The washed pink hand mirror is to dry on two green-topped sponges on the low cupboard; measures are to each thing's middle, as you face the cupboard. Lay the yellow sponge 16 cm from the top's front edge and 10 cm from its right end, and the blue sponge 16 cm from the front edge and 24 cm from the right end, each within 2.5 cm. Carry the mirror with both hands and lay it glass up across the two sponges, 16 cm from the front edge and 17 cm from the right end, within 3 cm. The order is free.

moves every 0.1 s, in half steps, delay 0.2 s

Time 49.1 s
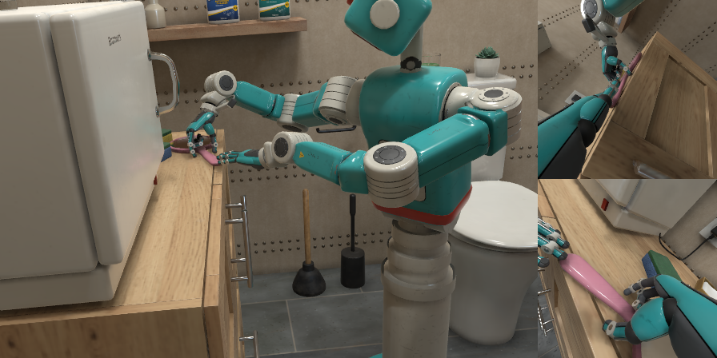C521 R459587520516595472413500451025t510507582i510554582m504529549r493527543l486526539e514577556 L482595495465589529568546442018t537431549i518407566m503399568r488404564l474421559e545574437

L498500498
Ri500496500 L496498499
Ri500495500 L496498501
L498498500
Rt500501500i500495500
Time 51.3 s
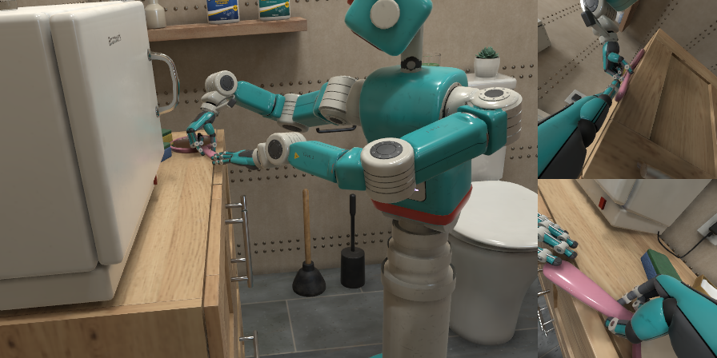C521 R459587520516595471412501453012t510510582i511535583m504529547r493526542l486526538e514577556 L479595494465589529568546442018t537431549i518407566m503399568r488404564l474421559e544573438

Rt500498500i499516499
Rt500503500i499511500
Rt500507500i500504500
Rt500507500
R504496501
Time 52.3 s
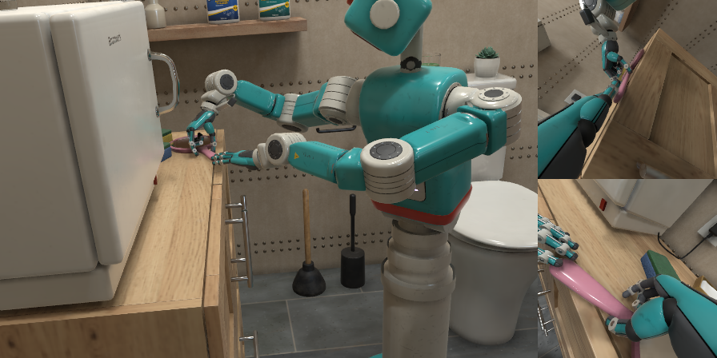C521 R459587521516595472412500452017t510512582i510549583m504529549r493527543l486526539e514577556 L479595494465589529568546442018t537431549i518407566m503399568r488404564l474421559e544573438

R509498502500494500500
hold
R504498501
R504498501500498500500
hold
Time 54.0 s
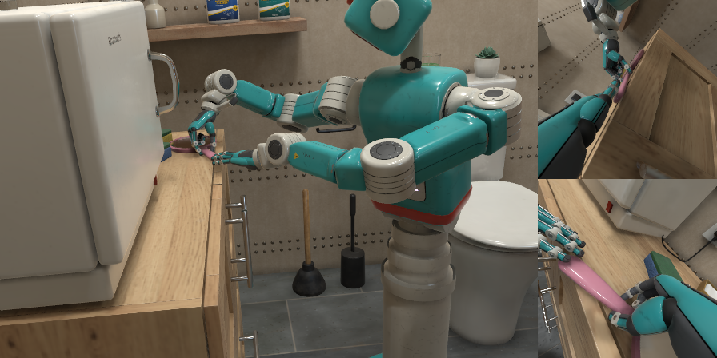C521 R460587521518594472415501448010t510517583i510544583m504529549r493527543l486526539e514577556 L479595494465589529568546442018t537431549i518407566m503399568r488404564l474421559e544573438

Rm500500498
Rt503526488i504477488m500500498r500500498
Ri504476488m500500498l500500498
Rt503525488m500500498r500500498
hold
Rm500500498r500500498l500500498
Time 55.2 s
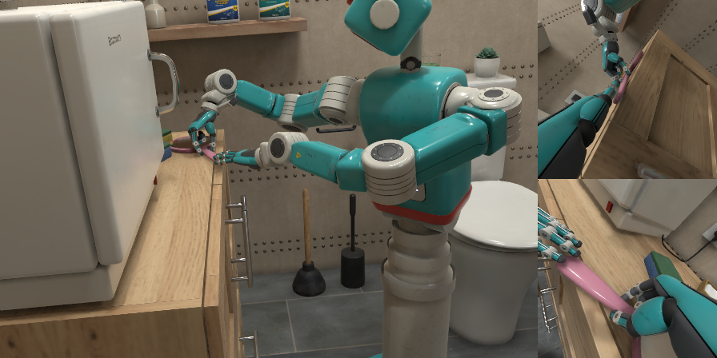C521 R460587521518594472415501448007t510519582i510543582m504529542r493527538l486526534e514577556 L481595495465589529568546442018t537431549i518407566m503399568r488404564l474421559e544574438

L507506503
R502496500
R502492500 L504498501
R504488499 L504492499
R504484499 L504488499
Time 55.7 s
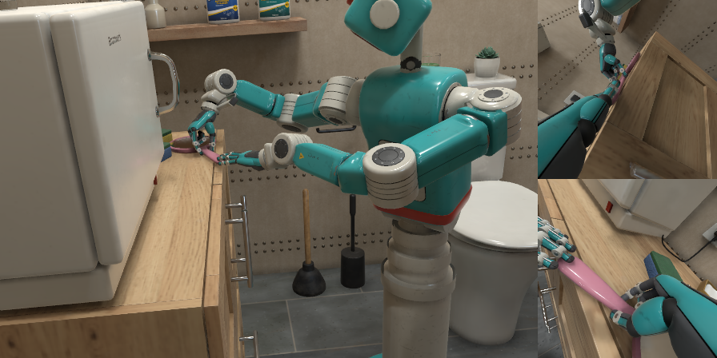C521 R460587521518594472415501448007t510519582i510543582m504529542r494527538l486527534e514577556 L482596496465589529568546442018t537431549i518407566m503399568r488404564l474421559e544575437

R502482500 L504484501m499501501
R502484502 L504484501m499501501
R504486501 L504488501
R504486501 L504492499i500500499
R502490500
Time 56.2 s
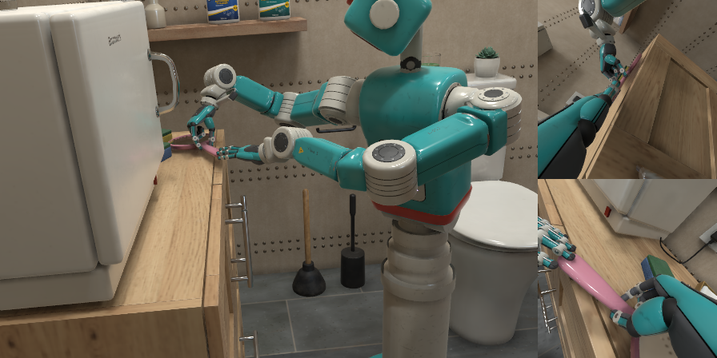C521 R460584521518594472415501448007t510520582i510543582m504529542r494527538l486527534e512576556 L482593496465589530568546442019t537431549i518407566m503397565r488404564l474421559e544574437

hold
Li500498497m500502503
hold
R504494501 L504498501m500503504
R508484498 L508486498m500504505e497480494
R511472494 L514474497m500505506e498468488
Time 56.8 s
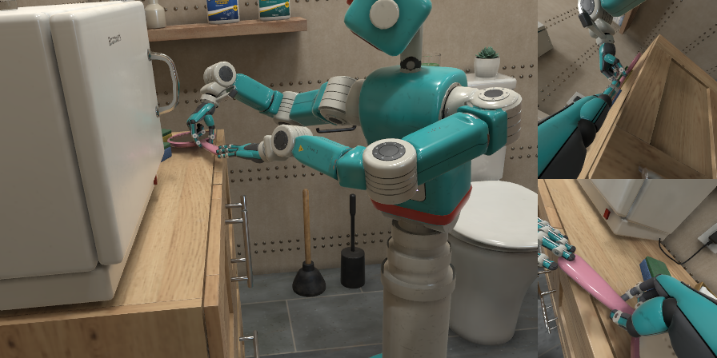C521 R460583521518594472415501448007t510520582i510543582m504529542r494527538l486527534e512576556 L482592496465589530568546442019t537431549i517408567m503397565r488404564l474421559e544573437

R513458491500496502500 L515462495500498500500e503470485
R510454488500494500500 L513458493502496502500m500504505e504470487
R489466486500492500500 L495472493505494505500e499472496
R466482484500488500500 L476490494505492507500
R454492483500486500500 L465502497505490507500
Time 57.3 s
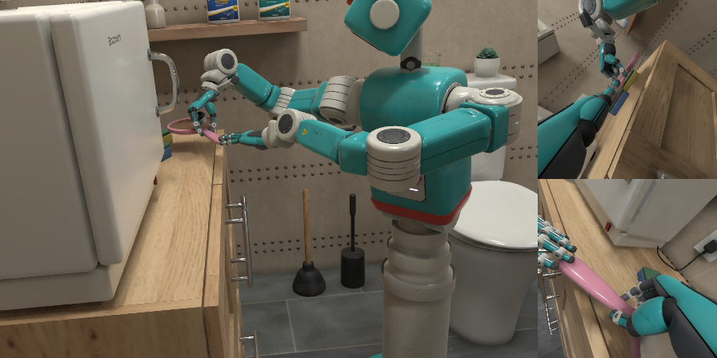C521 R461574519518595473416501445007t510520582i510543582m504529542r494527538l486527534e509573555 L484584494463588530568547444018t537431549i517407566m503399568r488404564l474421559e544567434

R452498483498486500500 L461506498506490509500
R454502485500486502500 L461508498506492509500
R460504485500486502500 L467512498505492507500m500502501
R476514491 L480520500503494506500
R489522496500496500500 L492526502m500501500
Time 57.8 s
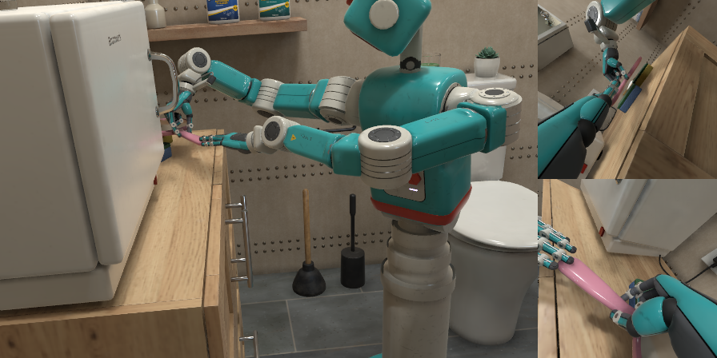C521 R449574515522595476424501435007t510520582i510543582m504529542r494527538l486527534e500566550 L473585493455583532569555453018t537431549i517407566m503400569r488404564l474421559e542567438

R500520500 L502522502
R502510500 L504514501m500499498
R504504499 L506508501
L506504501m500499498
Lm500499497
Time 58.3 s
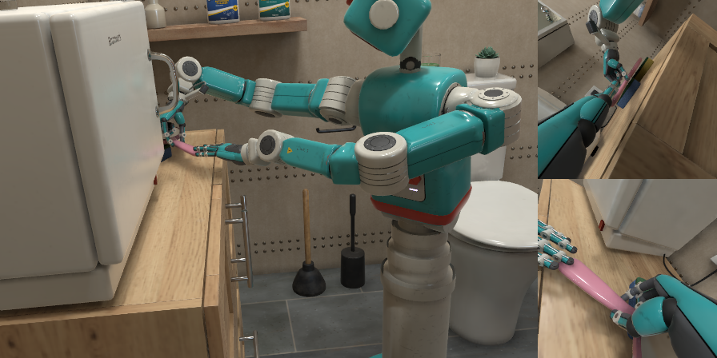C521 R446579514522595476426501433007t510520582i510543582m504529542r494527538l486527534e498565548 L470590493452582531568557455017t537431549i517407566m503401571r488404564l474421559e542571441

Lm500499497
Li500500499m500499496
Lm500498496
Lm500498496
Li500500499m500500497
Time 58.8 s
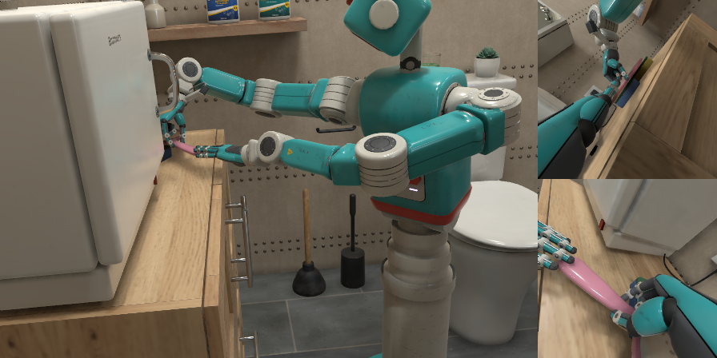C521 R446579514522595476426501433007t510520582i510543582m504529542r494527538l486527534e498565548 L471590493453582531569557455018t537431549i517407567m503399567r488404564l474421559e542572441

R502498502 L504498501i500497497m500501501
R499496504 L503498504m500501502
R495496507 Lm500501503
R494494509 Li500500499
R492494510 Li500500499m500501502
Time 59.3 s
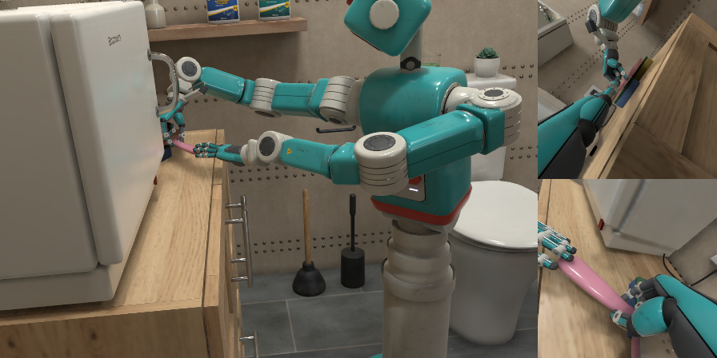C521 R445579514522595476426501433007t510520582i510543582m504529542r494527538l486527534e498565548 L470590493453582531569557455019t537431549i517407566m503398565r488404564l474421559e542571442

R490494510500502500500
R486496511500504500500 L508498498
R480496514500506502500 L513492493m500502502
R479496516500506502500 L520486488
R479498516500508500500 L528480484
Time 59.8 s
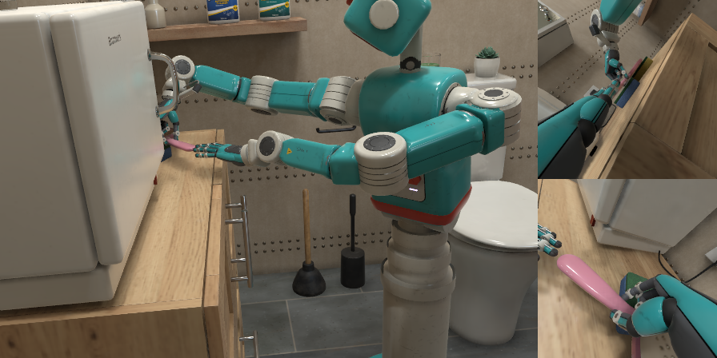C521 R441578517522594476425501434007t510520582i510543582m504529542r494527538l486527534e496563546 L471590493453582531569557454019t537431549i517406564m503398567r488404564l474421559e542571442

R478498514500508500500 L541478482
R480498514500506500500 L556474483e522496455
R484498513500504500500 L564470485e525484452
R490500510500504502500 L569470488e526476454
R495500507 L563474490e525478460
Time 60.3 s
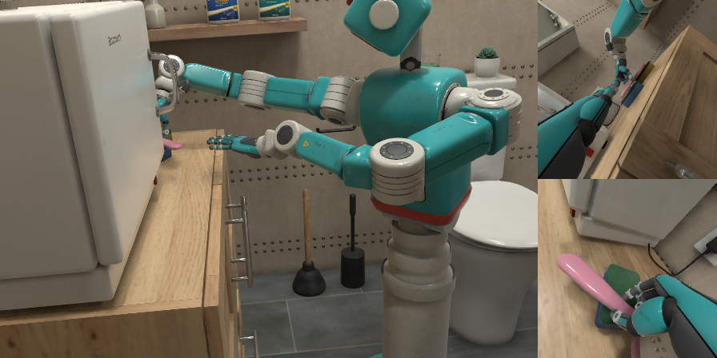C521 R434578522521594474421501439006t510520582i510543582m504529542r494527538l486527534e492559541 L480585489453582531569557455019t537431549i517406564m503399567r488404564l474421559e546572433

R501502504 L553480492e520482469
R504502501 L536486495e515488481
L518492498e505494493
Le502500498
hold
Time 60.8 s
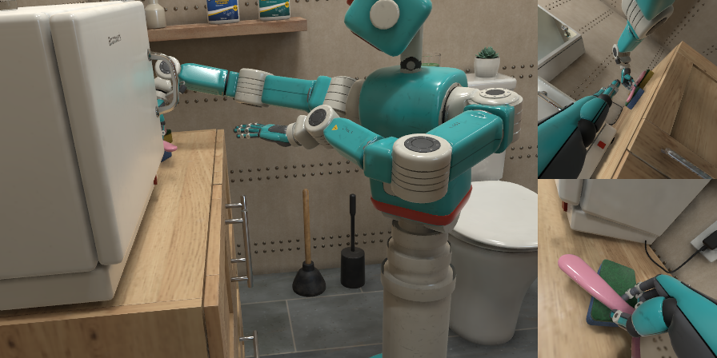C521 R432579523520595474420500440006t510520582i510543582m504529542r494527538l486527534e490557539 L492579486453582531569557455019t537431549i517406564m503399567r488404564l474421559e552567423

hold
R506498501
Rt502519492i504481492m500501500l500501499
Rt500507498i501493498m500501500l500501500
Rt500499500i500501500m500499500l500499500
Rt500497500i500503500m500499500l500499500
Rt500495500i500505500 L504500499
Rt500491500i500508500m500500503r500500501l500500502
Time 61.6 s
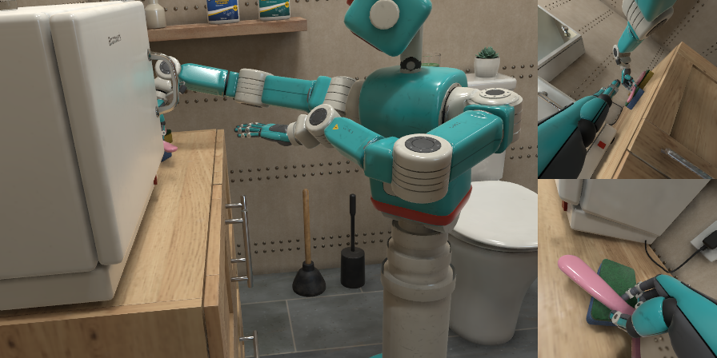C521 R432579523520595474420500440009t510518582i510545583m504529542r494527538l485527534e490557539 L493579486453582531569557455019t537431549i517406564m503399567r488404564l474421559e552567423

R506498499t500493500i500505500m500500504r500499504
Rt500496500m500500504
R506496499m500500504l501499503
R506484499m500500504r500500503l501500503
R508468498t500499500i500502500l501500503
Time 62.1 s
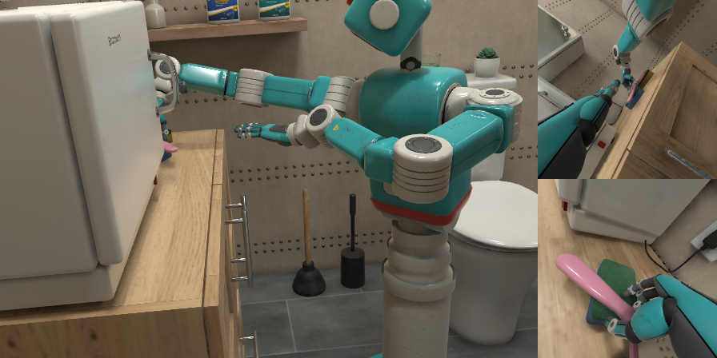C521 R432579523520595474420500440020t510510582i510551583m504528545r494526541l485526536e490557539 L493579486453582531569557455019t537431549i517406564m503399567r488404564l474421559e552567423

R516448499l500500501
R528434497t500495500i500505500l500500501
R542426496
R552426494t500495500i500505500
R550436494t500496500i500504500
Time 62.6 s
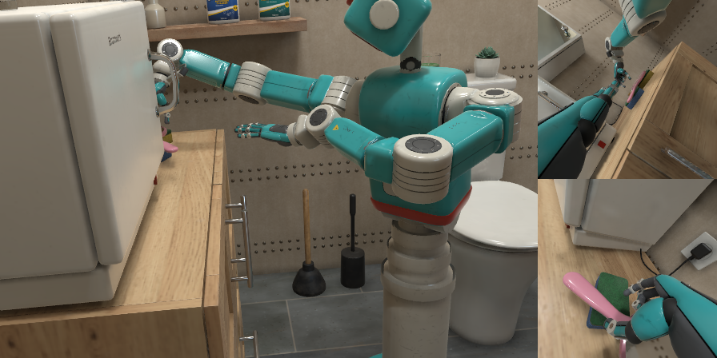C521 R435568522519595474420500440024t510508582i510554583m504528549r494526543l486526539e490554538 L493579486453582531569557455019t537431549i517406564m503399567r488404564l474421559e552567423

R542450496500500498500t500497500
R528468497
R516482497
R508492498
hold
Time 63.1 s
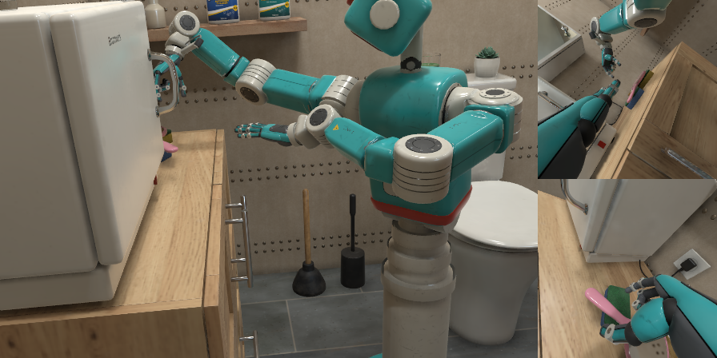C521 R445555521520594474420501440031t510503582i510559583m504528549r494526543l486526540e492554541 L493579486453582531569557455019t537431549i517406564m503399567r488404564l474421559e552567423

hold
hold
hold
R504498501
hold
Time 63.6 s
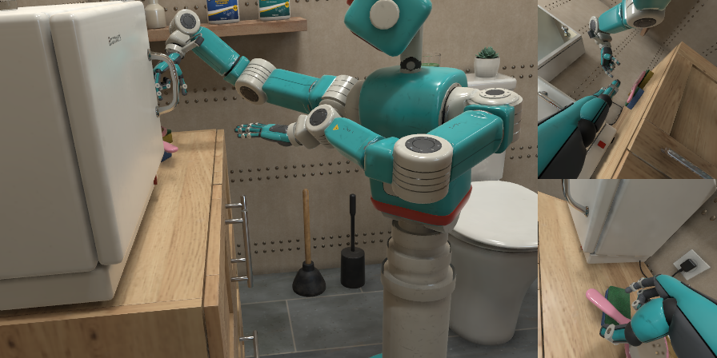C521 R445554521520594474420501440031t510503582i510559583m504528549r494526543l486526540e492553541 L493579486453582531569557455019t537431549i517406564m503399567r488404564l474421559e552567423

hold
hold
hold
hold
hold
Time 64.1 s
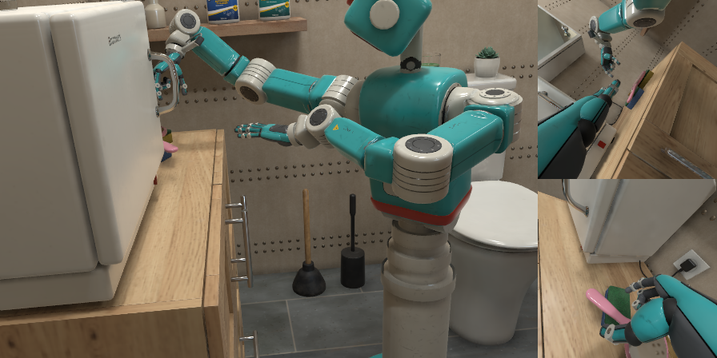C521 R445554521520594474420501440031t510503582i510559583m504528549r494526543l486526540e492553541 L493579486453582531569557455019t537431549i517406564m503399567r488404564l474421559e552567423

done
